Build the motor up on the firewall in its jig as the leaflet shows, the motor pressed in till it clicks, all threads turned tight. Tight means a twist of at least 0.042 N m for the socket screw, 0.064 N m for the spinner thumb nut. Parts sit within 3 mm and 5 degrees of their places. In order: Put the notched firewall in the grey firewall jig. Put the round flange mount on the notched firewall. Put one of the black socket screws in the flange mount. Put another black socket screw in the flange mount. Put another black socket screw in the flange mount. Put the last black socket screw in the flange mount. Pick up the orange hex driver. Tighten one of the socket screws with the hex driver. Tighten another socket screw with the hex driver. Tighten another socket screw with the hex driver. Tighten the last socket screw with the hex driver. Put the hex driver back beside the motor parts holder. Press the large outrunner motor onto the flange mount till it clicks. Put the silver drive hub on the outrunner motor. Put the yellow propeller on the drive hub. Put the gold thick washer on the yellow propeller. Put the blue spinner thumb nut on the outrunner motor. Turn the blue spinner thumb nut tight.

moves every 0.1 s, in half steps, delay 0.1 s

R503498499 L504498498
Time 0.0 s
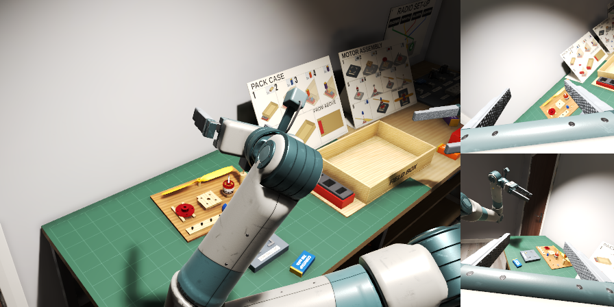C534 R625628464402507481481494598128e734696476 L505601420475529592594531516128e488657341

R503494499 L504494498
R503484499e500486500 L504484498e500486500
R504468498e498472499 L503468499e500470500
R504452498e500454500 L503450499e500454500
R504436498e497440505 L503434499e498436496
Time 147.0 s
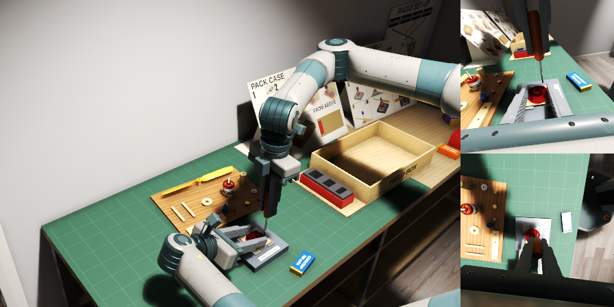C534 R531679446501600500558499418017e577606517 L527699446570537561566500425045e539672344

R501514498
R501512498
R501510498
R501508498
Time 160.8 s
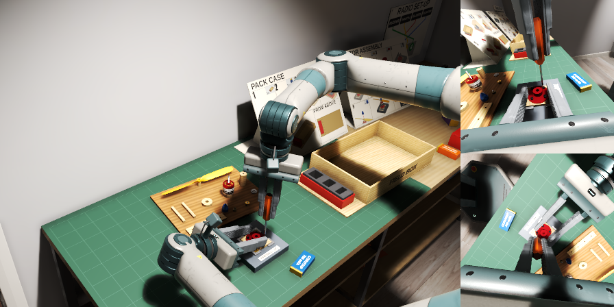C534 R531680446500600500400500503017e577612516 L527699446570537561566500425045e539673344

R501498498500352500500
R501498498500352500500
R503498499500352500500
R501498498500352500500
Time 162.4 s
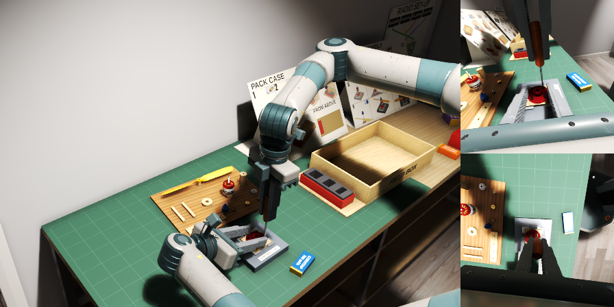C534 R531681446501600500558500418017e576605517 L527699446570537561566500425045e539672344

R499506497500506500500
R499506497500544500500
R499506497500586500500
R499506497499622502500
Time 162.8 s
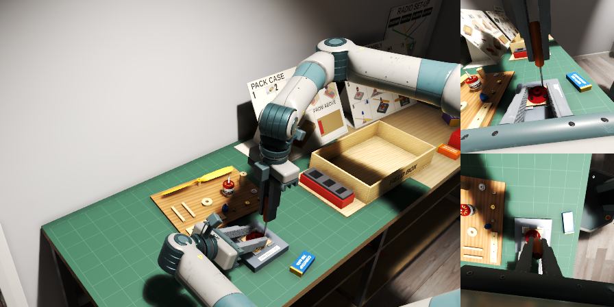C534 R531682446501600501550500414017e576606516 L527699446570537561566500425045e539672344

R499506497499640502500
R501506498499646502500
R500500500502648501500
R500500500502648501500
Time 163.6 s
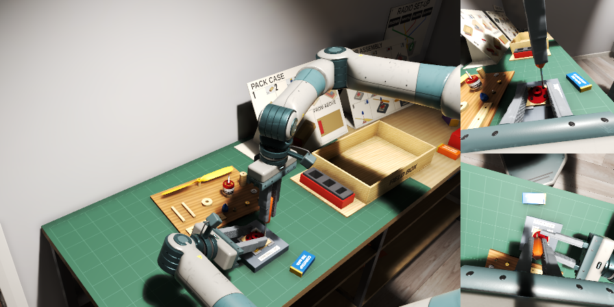C534 R531682445501600499413500451017e577612516 L527699446570537561566500425045e539672344

R500500500503648499500
R500500500503648499500
R502500501503648499500e501518496
R503500499503648499500
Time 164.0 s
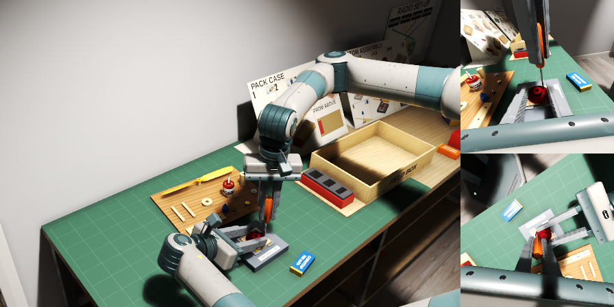C534 R531682445501600499401501517017e578615516 L527699446570537561566500425045e539672344

R503500499503648499500
R503500499503648499500
R503500499501648498500
R503500499501646498500
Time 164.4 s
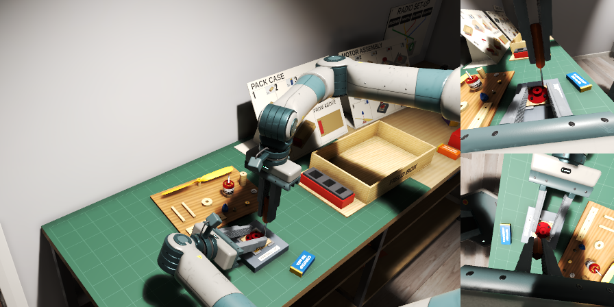C534 R531682445500600500442500581017e578618515 L527699446570537561566500425045e539672344

R503500499501646498500e502520497
R503500499501646498500
R504500498501648498500
R504500498501648498500
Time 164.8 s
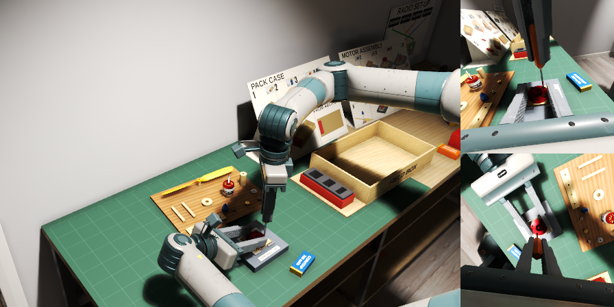C534 R531682446500600500515500599017e579621515 L527699446570537561566500425045e539673344

R504500498501648498500
R504500498500648500500
R502500497500648500500
R502500497500648500500
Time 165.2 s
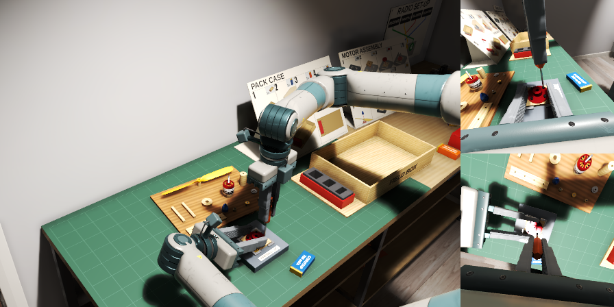C534 R531682446500600500580500559017e579626514 L527699446570537561566500425045e539673344

R502500497498640499500e503524492
R502500497498604499500
hold
hold
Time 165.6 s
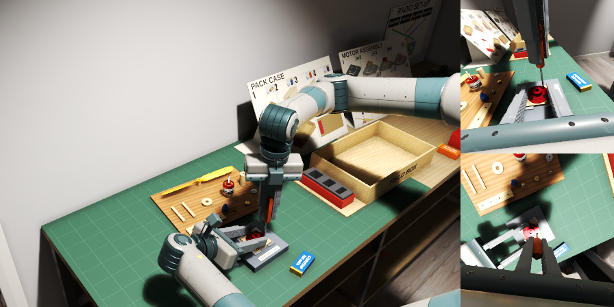C534 R531682446500600500600500495017e580628513 L527699446570537561566500425045e539673344

hold
hold
hold
R501496496
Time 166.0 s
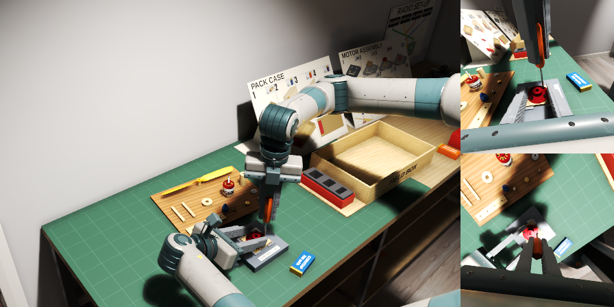C534 R531682446500600500599500488017e580629513 L527699446570537561566500425045e539673344

R501494496
R501488496
R499484497500492500500
R501484498500458500500
R501488498500416500500
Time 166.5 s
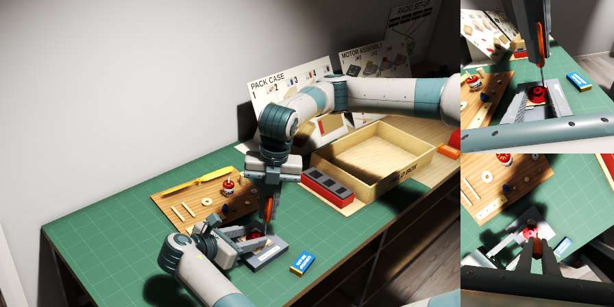C534 R531681446500600500600500490017e579628513 L527699446570537561566500425045e539673344

R501494498500380500500
R501498498500362500500
R501498498499356502500
R501498498499354502500
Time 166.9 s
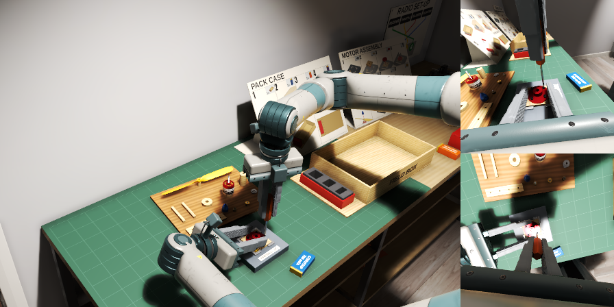C534 R531680446501600500588499548017e579624514 L527699446570537561566500425045e539673344

R503498499499354502500
R503498499499354502500
R503498499500354500500
R501498498500352500500e495472504
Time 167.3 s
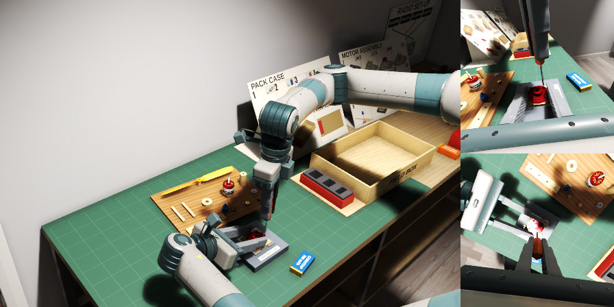C534 R531680446500600500521500598017e579621515 L527699446570537561566500425045e539673344

R501498498500352500500
R501498498498352499500
R501498498498352499500
R501498498499352502500
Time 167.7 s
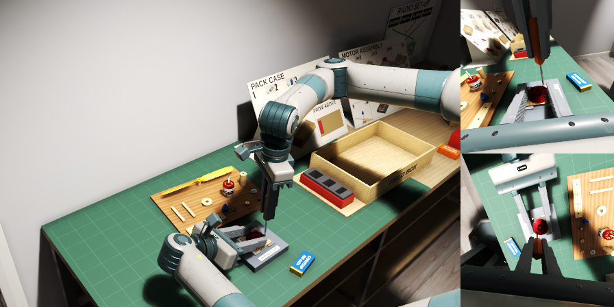C534 R531680446501600500446500584017e578617516 L527699446570537561566500425045e539672344

R501498498499352502500
R501498498499354502500
R501498498500354500500
R501498498500352500500
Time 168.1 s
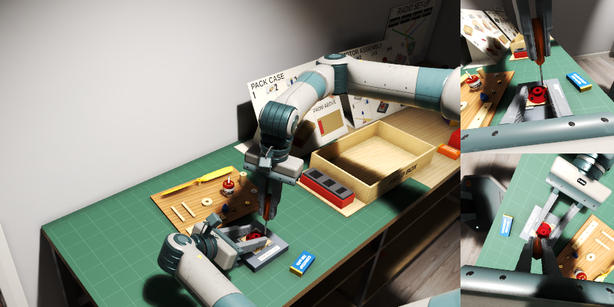C534 R531680446500600500402500522017e578614516 L527699446570537561566500425045e539672344

R501498498500352500500
R501498498500352500500e494476501
R501498498500352500500
R501498498500354500500
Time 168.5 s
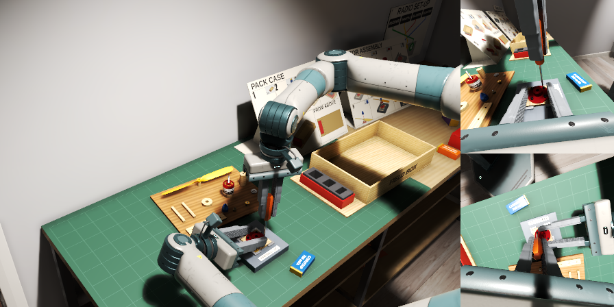C534 R531680446500600500411500455017e577611516 L527699446570537561566500425045e539672344

R501498498500354500500
R503498499500354500500
R501496498500352500500
R503498499500352500500
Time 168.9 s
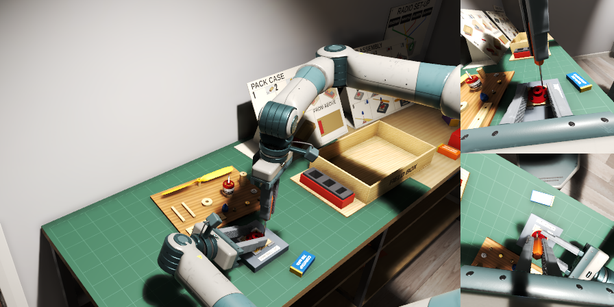C534 R531680446500600500467500406017e577609516 L527699446570537561566500425045e539673344

R501498498500352500500
R501498498500360500500
R501500498500396500500
R503504499500438500500
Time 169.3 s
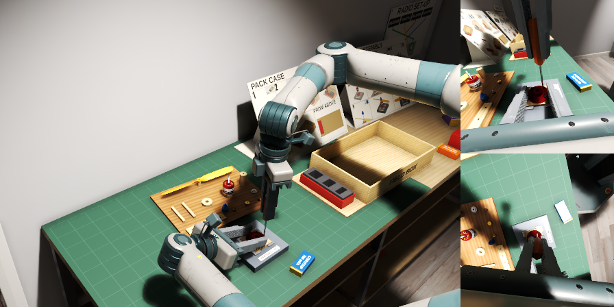C534 R531680446501600500542500409017e576607516 L527699446570537561566500425045e539673344

R503508499
R503508499
R503508499
R503506499
